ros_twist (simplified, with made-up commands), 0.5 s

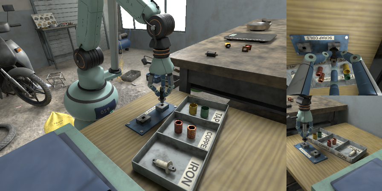R 424 43 86, -1 0 -100, 51 86 -1, 12, tips 0 -15 146, 11 6 146, -12 7 146. Base. Camera 806 -426 407, -64 61 -48, 72 69 -8

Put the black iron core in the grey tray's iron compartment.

twist: {linear: {x: 0.111, y: -0.102, z: 0.057}, angular: {x: 0.03, y: -0.23, z: 0.09}}
gripper: {position: 0.000}
thumb: {thumb_x: 0.000, thumb_y: -0.002, thumb_z: 0.000}
index: {index_x: 0.000, index_y: 0.000, index_z: 0.000}
middle: {middle_x: -0.002, middle_y: 0.000, middle_z: 0.000}
cmd_vel: {linear: {x: 0.000, y: 0.000}, angular: {z: 0.000}}
